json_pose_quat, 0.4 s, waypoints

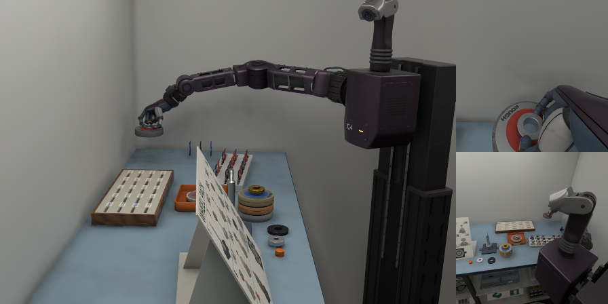R 636 -509 1040, 35 31 -88, 65 -76 0, 20, tips 14 17 91, 14 60 92, 5 38 52, -8 36 47, -18 35 43. Base. Camera 1125 1409 1492, -37 -89 -26, -93 38 2
{"arm": {"position": [0.636, -0.509, 1.040], "rotation": [0.085, -0.911, -0.334, -0.226], "gripper": 0.020, "thumb": [0.014, 0.017, 0.091], "index": [0.014, 0.060, 0.092], "middle": [0.005, 0.038, 0.052], "ring": [-0.008, 0.036, 0.047], "little": [-0.018, 0.035, 0.043]}, "base": [0.000, 0.000, 0.000]}

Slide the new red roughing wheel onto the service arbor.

{"arm": {"position": [0.629, -0.460, 1.124], "rotation": [0.100, -0.887, -0.394, -0.219], "gripper": 0.004, "thumb": [0.015, 0.031, 0.086], "index": [0.016, 0.046, 0.085], "ring": [-0.008, 0.035, 0.048]}}
